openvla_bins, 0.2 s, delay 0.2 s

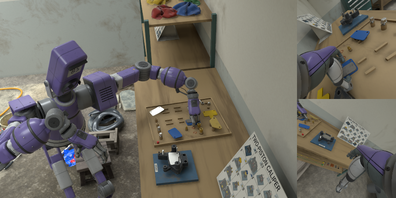R -229 229 1359, 8 83 56, 99 1 -16, 96, tips 15 -12 123, 21 106 124, 4 106 125, -13 107 122. L 248 133 1910, 7 82 56, -8 -56 82, 34, tips 15 -13 110, 15 -80 111, 6 -44 74, -10 -40 66. Base. Camera 2014, -7 -83 -55

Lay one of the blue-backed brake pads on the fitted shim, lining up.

128 128 128 128 128 128 255 128 128 128 128 128 128 128 128 128 128 128 128 128 128 128 128 128 128 86 129 126 126 129 130 125 128 128 128 128 128 128 128 128 128
